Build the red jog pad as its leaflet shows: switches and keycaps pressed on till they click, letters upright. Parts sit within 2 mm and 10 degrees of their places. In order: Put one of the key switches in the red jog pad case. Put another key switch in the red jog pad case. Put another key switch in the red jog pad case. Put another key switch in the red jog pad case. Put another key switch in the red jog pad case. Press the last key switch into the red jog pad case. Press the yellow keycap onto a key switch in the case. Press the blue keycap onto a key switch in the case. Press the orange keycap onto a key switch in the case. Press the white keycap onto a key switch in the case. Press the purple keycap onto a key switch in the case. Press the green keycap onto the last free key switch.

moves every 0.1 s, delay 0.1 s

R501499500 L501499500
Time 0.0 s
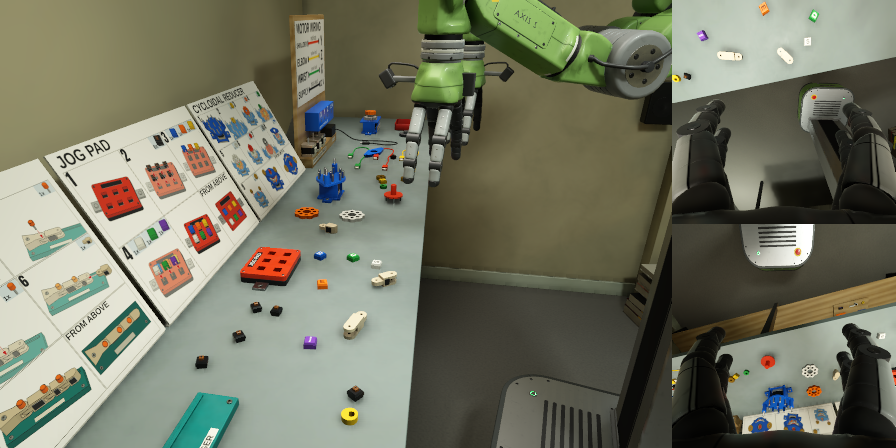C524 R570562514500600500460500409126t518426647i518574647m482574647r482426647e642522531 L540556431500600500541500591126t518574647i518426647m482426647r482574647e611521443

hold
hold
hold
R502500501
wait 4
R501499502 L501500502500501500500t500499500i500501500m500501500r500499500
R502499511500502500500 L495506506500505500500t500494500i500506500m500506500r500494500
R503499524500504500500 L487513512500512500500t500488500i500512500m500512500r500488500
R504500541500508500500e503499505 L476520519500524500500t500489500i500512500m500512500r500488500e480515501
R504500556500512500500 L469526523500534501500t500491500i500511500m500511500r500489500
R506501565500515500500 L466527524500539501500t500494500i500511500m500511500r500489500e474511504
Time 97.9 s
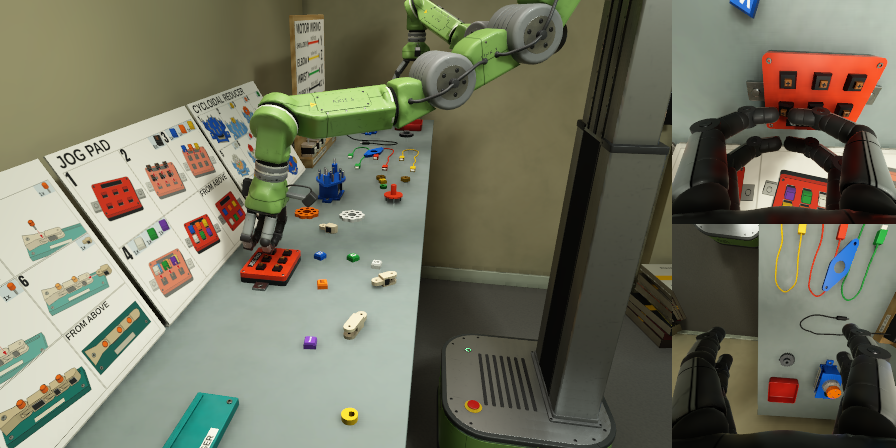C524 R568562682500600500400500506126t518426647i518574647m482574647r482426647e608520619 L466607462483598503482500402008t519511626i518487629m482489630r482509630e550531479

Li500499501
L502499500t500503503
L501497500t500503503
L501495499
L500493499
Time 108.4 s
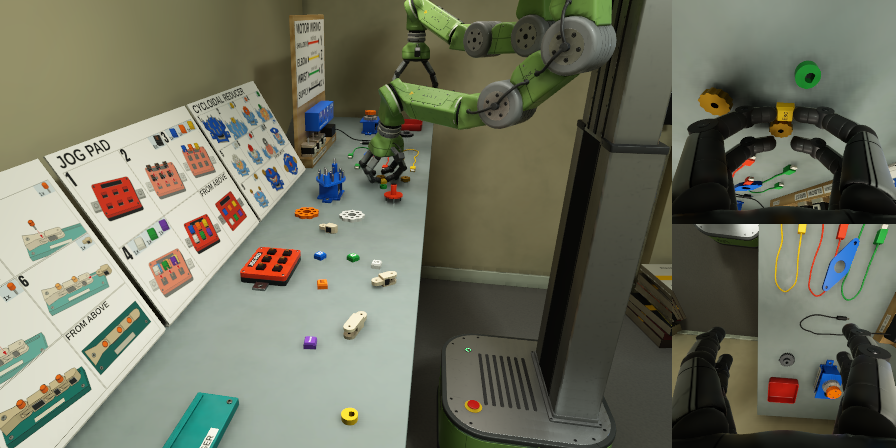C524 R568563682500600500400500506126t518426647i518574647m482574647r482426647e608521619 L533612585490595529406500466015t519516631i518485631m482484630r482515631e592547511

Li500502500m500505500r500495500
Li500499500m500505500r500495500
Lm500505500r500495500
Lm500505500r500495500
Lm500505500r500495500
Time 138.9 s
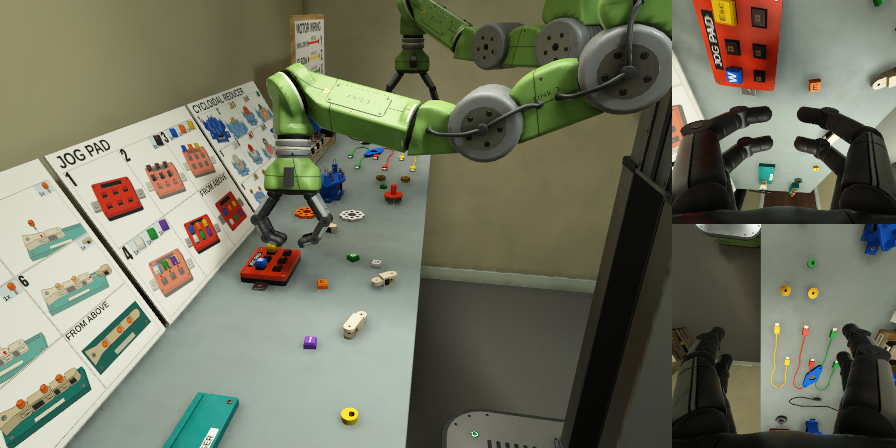C524 R553562595500600500400500508126t518426647i518574647m482574647r482426647e592520532 L484593435495597475599501485024t519520631i518480630m482480631r482520631e557539421

L513500497500540499500
L514500497500537499500
L514500496500532500500
L512499497500523500500
L509500497500515500500
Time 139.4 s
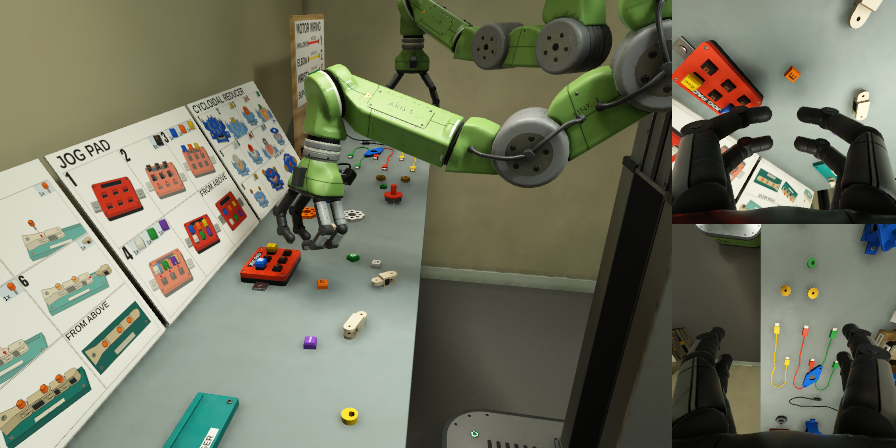C524 R553563595500600500400500508126t518426647i518574647m482574647r482426647e592520532 L489593434481597483567500426024t519520631i518480630m482480631r482520631e571546415

L505500498500507500500
hold
hold
L501499499500500500500
L501499499
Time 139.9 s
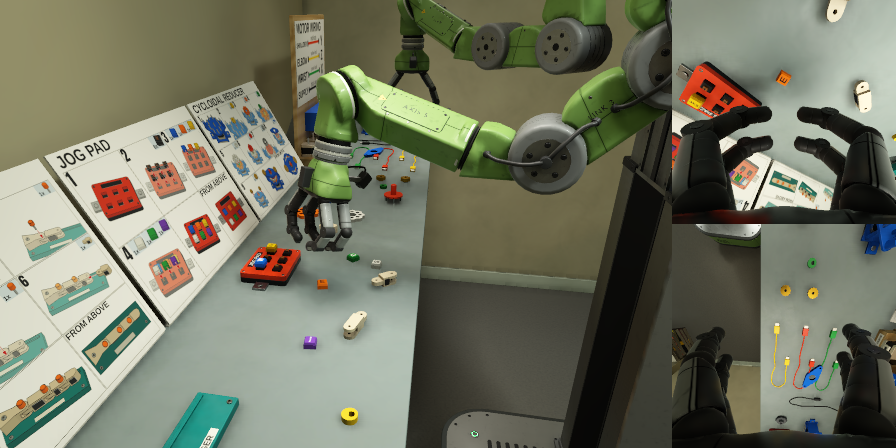C524 R552563595500600500400500508126t518426647i518574647m482574647r482426647e592520532 L492593434478597485557500418024t519520631i518480630m482480631r482520631e575547413

L501503500500503500500
L500510501500508500500
L500518503500517500500
L499524504500527500500
L500529504500530500500
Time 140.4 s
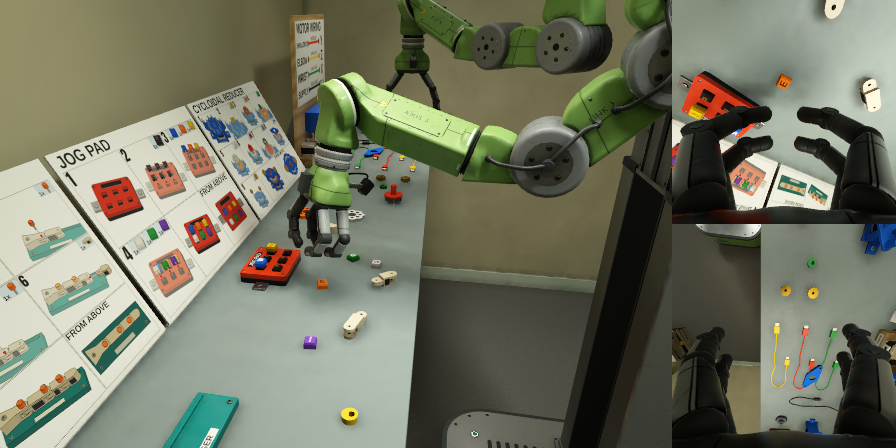C524 R553562595500600500400500508126t518426647i518574647m482574647r482426647e592520532 L491597435477597488546500411024t519520631i518480630m482480631r482520631e576549413

L500531503500526500500
L500528502500517501500
L500522500
L501513499
L501505499501500500500
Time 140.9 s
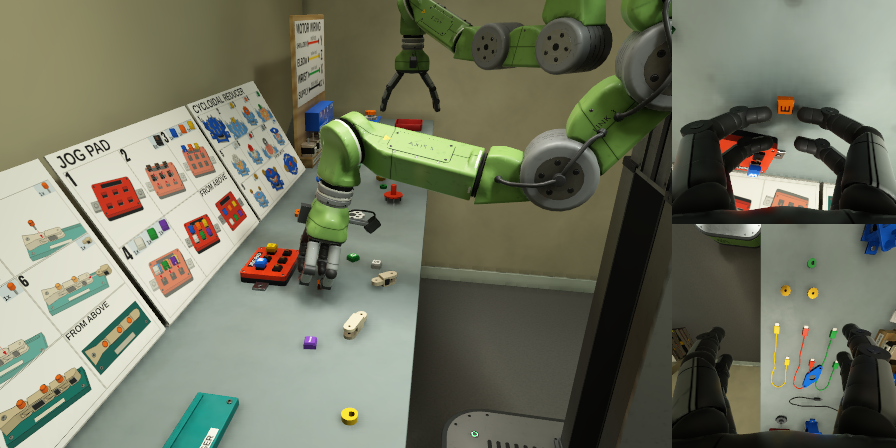C524 R552562595500600500400500508126t518426647i518574647m482574647r482426647e592520532 L491611437474597496511499401024t519520631i518480630m482480631r482520631e579553411

hold
L501500499
hold
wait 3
Lt500494500i500505500m500505500r500495500
hold
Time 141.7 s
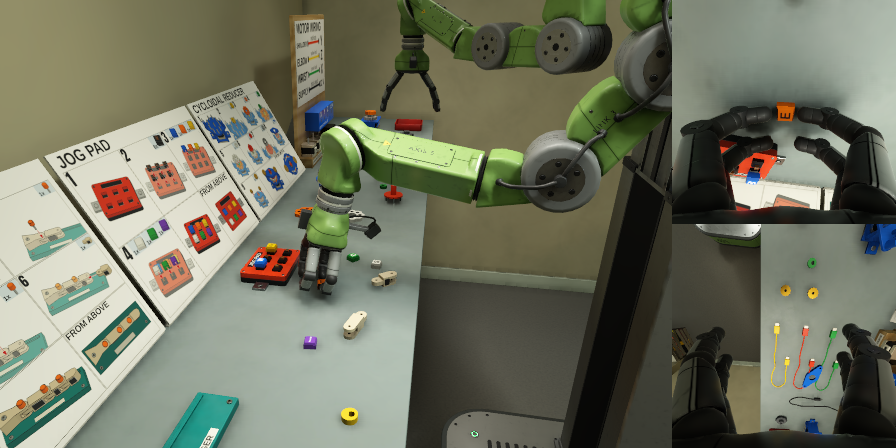C524 R552563595500600500400500508126t518426647i518574647m482574647r482426647e592520532 L491612437474597497511500401024t519520631i518480630m482481631r482520631e579553411

Lt500494500i500505500m500505500r500495500
Lt500496500i500505500m500505500r500495500
Lt500502500i500501500m500505500r500495500
Lm500505500r500495500
Li500499500m500505500r500495500
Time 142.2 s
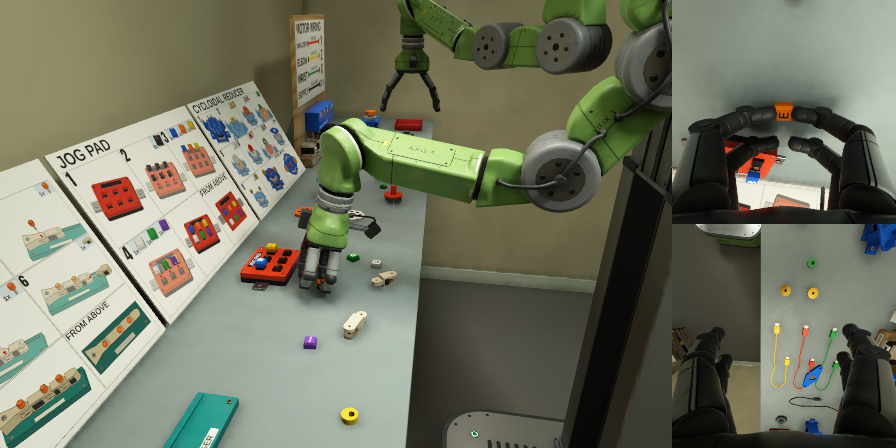C524 R553562595500600500400500508126t518426647i518574647m482574647r482426647e592520532 L491612437474597497511500401014t519515631i518485631m482488631r482512631e579553411

Lm500505500r500495500
Lm500505500r500495500
Lt500497499i500503499m500502499r500498499
Lt500493497i500508496m500506496r500494496
Lt500494500i500505500m500503500r500497500
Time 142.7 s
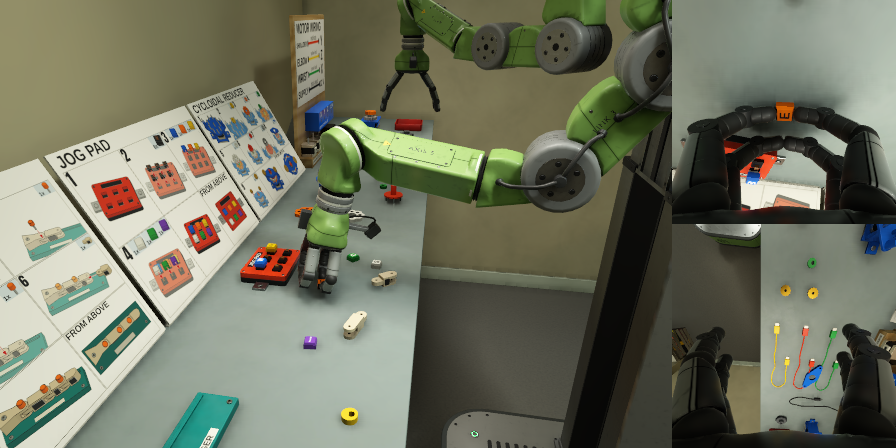C524 R552563595500600500400500508126t518426647i518574647m482574647r482426647e592520532 L491612437474597497511500401015t519515631i518485631m482493631r482507631e579553411

Lt500498499i500502499m500503498r500497499
Lt500496497i500507496m500507496r500493496
Lt500493495i500512492m500512492r500488492
Lt500492495i500513492m500512492r500488492
Lt500491495m500513492r500487492
hold
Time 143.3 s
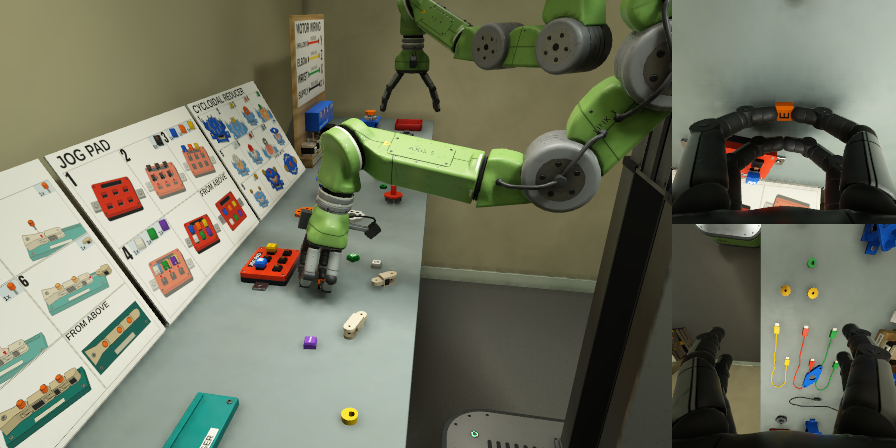C524 R552563595500600500400500508126t518426647i518574647m482574647r482426647e592520532 L491612437474597497511500401012t519514630i518486631m482494630r482506630e579553411

Lr500488493
Li500514493
hold
hold
hold
